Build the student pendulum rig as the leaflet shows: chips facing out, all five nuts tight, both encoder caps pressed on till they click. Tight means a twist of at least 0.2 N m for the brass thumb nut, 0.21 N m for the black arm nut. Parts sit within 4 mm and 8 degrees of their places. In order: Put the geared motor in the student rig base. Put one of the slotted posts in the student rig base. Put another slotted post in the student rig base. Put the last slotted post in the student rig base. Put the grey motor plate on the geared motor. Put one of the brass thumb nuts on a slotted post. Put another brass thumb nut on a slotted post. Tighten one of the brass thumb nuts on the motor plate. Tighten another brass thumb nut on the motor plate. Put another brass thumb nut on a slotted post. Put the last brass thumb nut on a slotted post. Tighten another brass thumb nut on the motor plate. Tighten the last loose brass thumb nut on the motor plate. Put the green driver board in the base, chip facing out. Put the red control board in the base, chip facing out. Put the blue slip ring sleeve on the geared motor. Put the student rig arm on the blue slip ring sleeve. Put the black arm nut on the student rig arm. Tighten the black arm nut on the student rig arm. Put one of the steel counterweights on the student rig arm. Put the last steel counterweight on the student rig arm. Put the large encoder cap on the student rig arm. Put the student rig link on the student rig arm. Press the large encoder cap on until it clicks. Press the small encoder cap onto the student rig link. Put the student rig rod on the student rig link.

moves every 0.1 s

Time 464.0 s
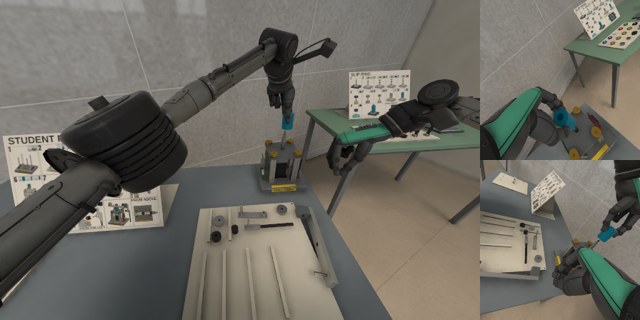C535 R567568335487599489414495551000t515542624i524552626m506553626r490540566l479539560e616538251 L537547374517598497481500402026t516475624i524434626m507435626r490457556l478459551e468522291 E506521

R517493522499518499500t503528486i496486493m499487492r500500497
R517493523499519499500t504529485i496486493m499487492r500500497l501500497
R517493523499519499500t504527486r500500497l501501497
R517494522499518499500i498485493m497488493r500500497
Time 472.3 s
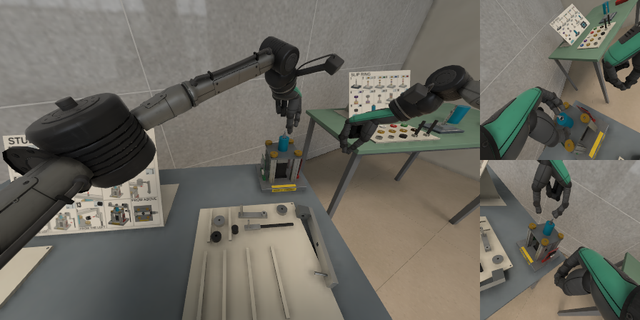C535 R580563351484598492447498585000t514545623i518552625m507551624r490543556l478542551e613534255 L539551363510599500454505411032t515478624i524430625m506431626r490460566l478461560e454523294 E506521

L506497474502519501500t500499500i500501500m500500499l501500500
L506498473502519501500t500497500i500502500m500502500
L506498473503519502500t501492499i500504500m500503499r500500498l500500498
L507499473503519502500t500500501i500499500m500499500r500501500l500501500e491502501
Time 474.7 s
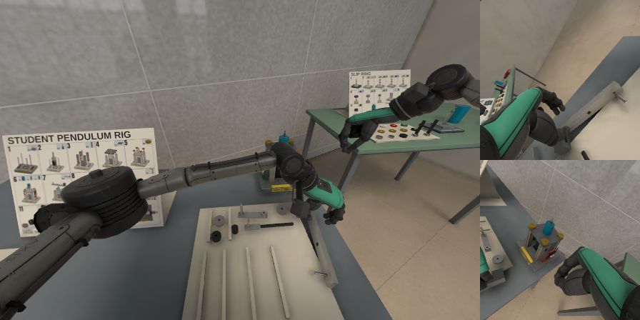C535 R580563351484598492447498585000t514545623i518552625m507551624r490543556l478542551e613534255 L550595313505599510401503514030t515476624i524431625m506431625r490460566l478461560e443551294 E506521

L501508498
L501516497501500501500
L500520497501500502500
L500520498e502504499
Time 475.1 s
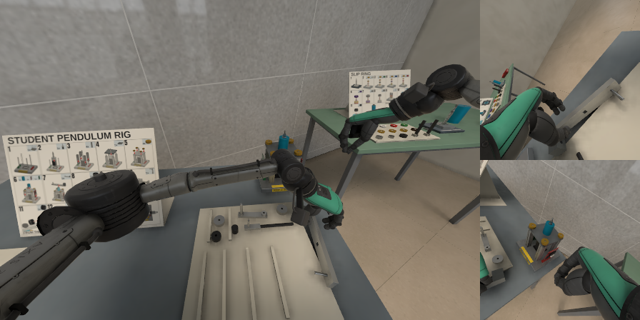C535 R580563351484598492447498585000t514545623i518552625m507551624r490543556l478542551e613534255 L550600313504599511401502514030t515476624i524431625m506431625r490460566l478461560e443554294 E506521

L500518498
L499513499
L499507500
hold
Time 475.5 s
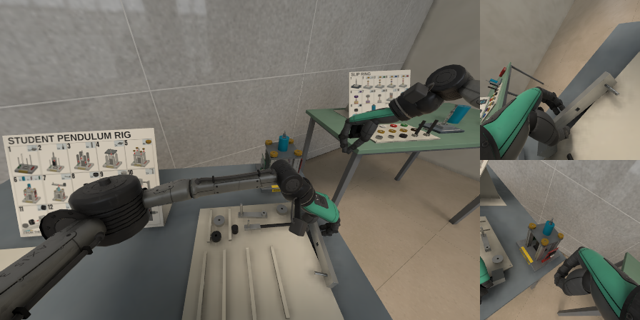C535 R580563351484598492447498585000t514545623i518552625m507551624r490543556l478542551e613534255 L550606312503599511401502514030t515476624i524431625m506431625r490460566l478461560e443555293 E506521

hold
Lt500497500i500502500m500502500
Lt500495500i500504500m500504500
Lt500495500i500504500
Lt500495500i500504500m500504500
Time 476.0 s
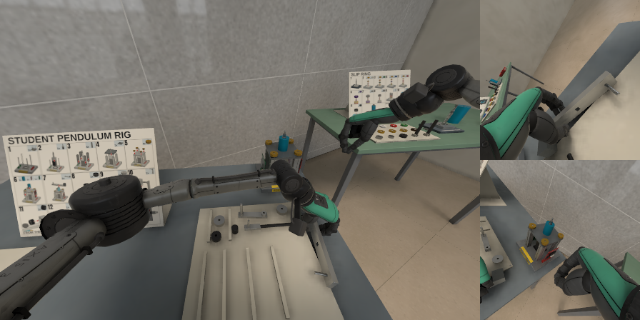C535 R580563351484598492447498585000t514545623i518552625m507551624r490543556l478542551e613534255 L550606312503599511401502514022t515472624i524434625m506434625r490460566l478461560e443555293 E506521

Lt500496500i500504500m500504500
Lt500496500i500504500m500504500
Lt500496500i500505500m500504500
Lt500496500i500505500m500504500
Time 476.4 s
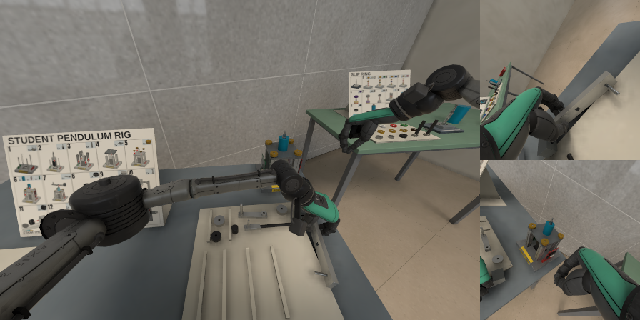C535 R580563351484598492447498585000t514545623i518552625m507551624r490543556l478542551e613534255 L550606312503599511401502514013t515467624i524439625m506439625r490460566l478461560e443555293 E506521

Lt500496500i500503500m500499500
Li500499500m500499500
Lt501488496i499506498m500506498r500500498l501500499
Lt502476490i497514495m500513495r500500497l501500497
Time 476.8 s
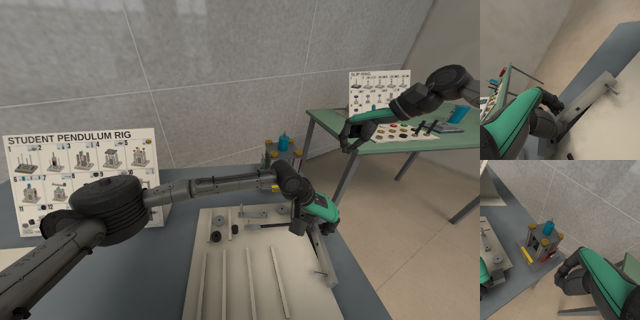C535 R580563351484598492447498585000t514545623i518552625m507551624r490543556l478542551e613534255 L550606312503599511401502514008t516463624i524440626m506440625r490460565l479461559e444555293 E506521

Lt504468483i497519492m499517492r500500497
Lt504469484r500500497l501500497
Lt504469484i496519492m499517492r500500497
Lr500500497l501499498
Lr500500497l500500498
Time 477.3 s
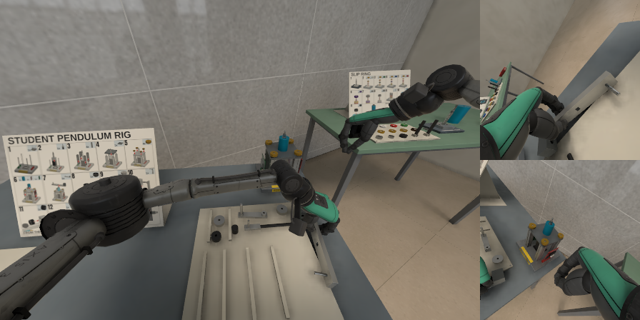C535 R580563351484598492447498585000t514545623i518552625m507551624r490543556l478542551e613534255 L550606312503599511401502514006t516462624i522441625m509441625r490460561l479461555e443555293 E506521

hold
Lr500499497l500500498
hold
hold
L500495500m496516491r500499498l500499499
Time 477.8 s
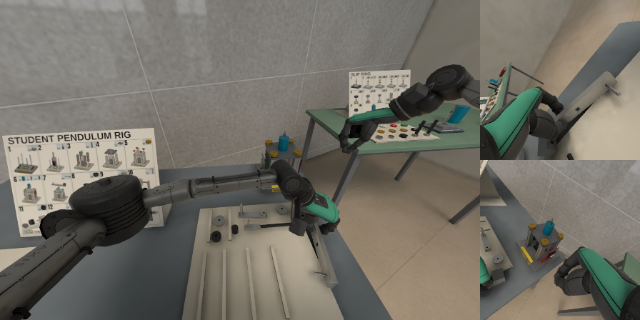C535 R580563351484598492447498585000t514545623i518552625m507551624r490543556l478542551e613534255 L550606312503599511401502514006t516462624i522441625m509441625r490459558l479460553e444555294 E506521

L500490500
L500484500500500500500
L500481499t504468484i499518493m498515493r499499499l500499499
L500480499
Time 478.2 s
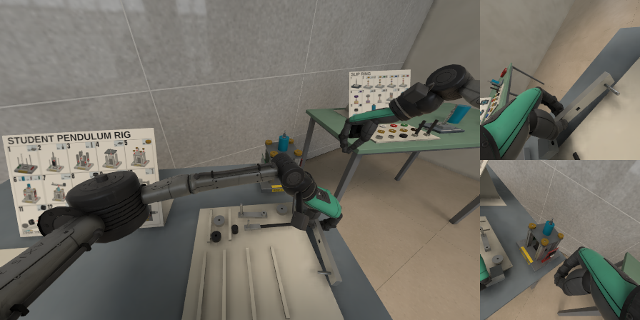C535 R580563351484598492447498585000t514545623i518552625m507551624r490543556l478542551e613534255 L550601312503599511401501514006t516463624i522441625m507442624r490458556l478459551e443553294 E506521

L500481500
L500487500
hold
hold
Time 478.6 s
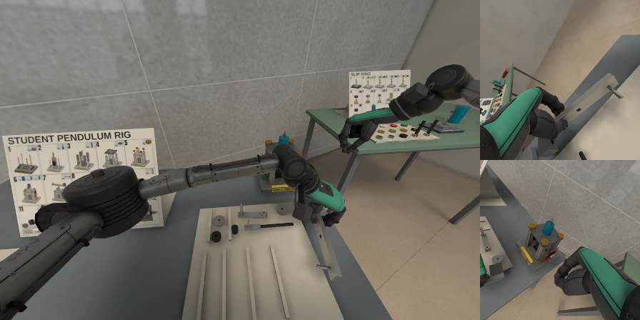C535 R580563351484598492447498585000t514545623i518552625m507551624r490543556l478542551e613534255 L550596312503599511401501514006t516463624i524442625m508442625r490458556l478459551e443551294 E506521

Li497516493r500499500
R499499500m498488494 L500497500
R497499503499503502500t504516492i503491496m499496497r500499502l500499501 L499488504502502502500
R493499506498507504500t502492500i505508500m500512500r500499504l501498505 L497476508504504504500
R489499509498510506500t501475501i503522501m500517501r501497507l501497506 L495464512505505506500e507474503
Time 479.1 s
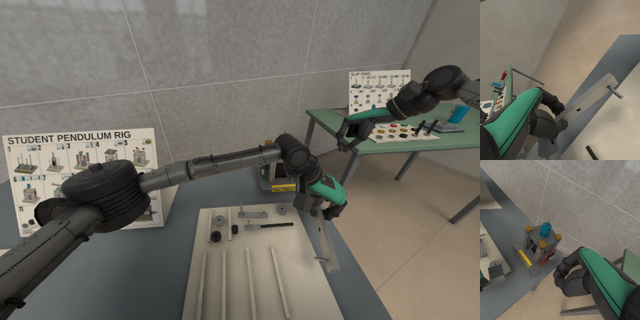C535 R578563353480598492453498588000t515543622i522556625m507557624r490542559l478540554e613534256 L549590315500599515402497518006t516463624i524442625m508442625r490457556l478459551e445548295 E506521

R487500511498512507500t500473502i502518501m500521502r500498507l501498506 L493456514506506507500
R486499512497513508500i501515500m500515501r500499505 L493451516507507508500
R485500513497514508500r500500502 L492451517508508509500
R485499513497514508500r500500502l500500501 L492452519509509510500
